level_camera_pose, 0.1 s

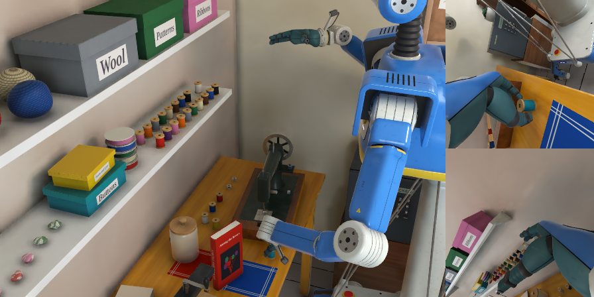R 204 482 1619, -58 -7 -81, -81 12 58, 96, tips 15 -12 123, 21 106 124, 4 106 125. L 126 1073 1231, -33 89 30, -68 -1 -73, 22, tips 15 -21 125, 15 -73 126, 7 -44 74. Camera 1761, -2 49 87, 100 3 0
R551621655442493419419512558096t500500500i500500500m500500500 L532768558467589530432499427022t500500500i500500500m500500500

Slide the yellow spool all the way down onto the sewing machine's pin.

L533761557467589530432499427024t500501500i500499500
